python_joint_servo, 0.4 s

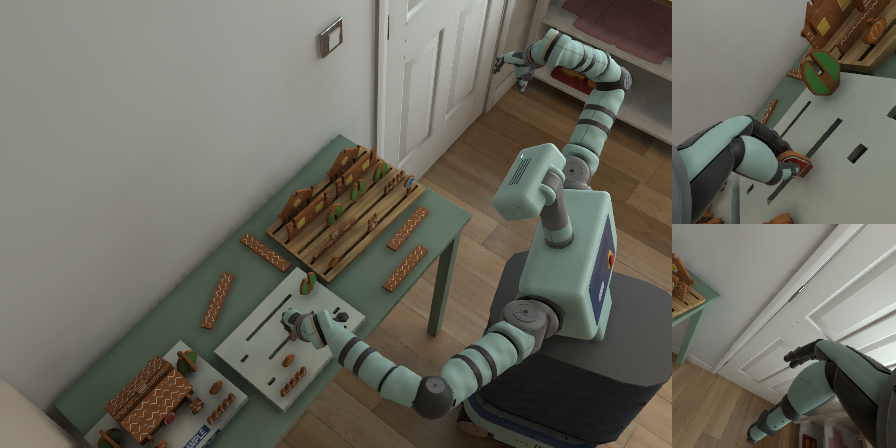R joints 111 122 -36 118 157 -141 111, 379 -411 295, 0 0 -100, 87 -50 0, 81, tips 13 -10 103, 18 89 104, 3 90 105. L joints 106 93 -85 87 117 -52 11, 664 396 64, 7 2 -100, -94 33 -6, 4, tips 12 -31 104, 17 -47 105, 3 -47 106. Torso joints 80. Base. Camera 223 1004 1647, 25 -50 -83, -92 -40 -4
right.servo_j([1.940, 2.137, -0.626, 2.066, 2.733, -2.461, 1.939])
right.gripper.move(0.081)
right.move_thumb(0.013, -0.010, 0.103)
right.move_index(0.018, 0.089, 0.104)
right.move_middle(0.003, 0.090, 0.105)
left.servo_j([1.855, 1.616, -1.483, 1.521, 2.039, -0.914, 0.197])
left.gripper.move(0.004)
left.move_thumb(0.012, -0.031, 0.104)
left.move_index(0.017, -0.047, 0.105)
left.move_middle(0.003, -0.047, 0.106)
torso.move(0.080)
base.move(0.000, 0.000, 0.000)

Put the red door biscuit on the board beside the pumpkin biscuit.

right.servo_j([1.942, 2.139, -0.630, 2.067, 2.730, -2.456, 1.936])
left.servo_j([1.858, 1.575, -1.496, 1.453, 2.112, -0.971, 0.172])
left.gripper.move(0.000)
left.move_thumb(0.012, -0.040, 0.102)
left.move_index(0.017, -0.043, 0.103)
left.move_middle(0.004, -0.044, 0.104)
